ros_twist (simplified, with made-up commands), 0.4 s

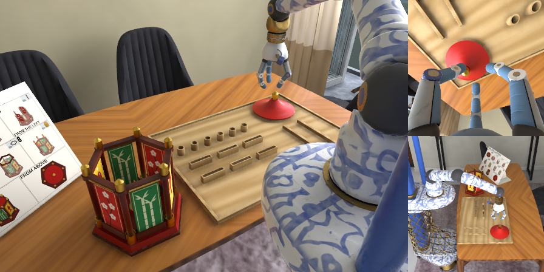R 602 -246 884, 0 1 -100, 86 51 0, 43, tips 0 -30 147, 26 15 147, -26 15 146. Base. Camera -162 483 1366, 71 -42 -57, -52 -86 -1

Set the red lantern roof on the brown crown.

twist: {linear: {x: 0.034, y: -0.085, z: -0.060}, angular: {x: 0.00, y: 0.00, z: 0.00}}
gripper: {position: 0.044}
thumb: {thumb_x: 0.000, thumb_y: 0.000, thumb_z: 0.000}
index: {index_x: 0.000, index_y: 0.000, index_z: 0.000}
middle: {middle_x: 0.000, middle_y: 0.000, middle_z: 0.000}
cmd_vel: {linear: {x: 0.000, y: 0.000}, angular: {z: 0.000}}
